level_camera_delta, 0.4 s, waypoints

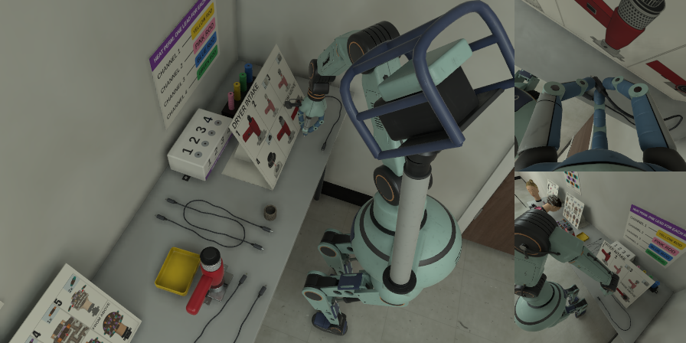R 181 1202 1064, -11 99 -10, 34 13 93, 11, tips 0 -18 145, 12 6 146, -9 4 146. Base. Camera 1276, 0 81 59, 100 0 0

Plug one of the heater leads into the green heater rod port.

R487428574523498490489t500513494i478489486m522492486 B499500500
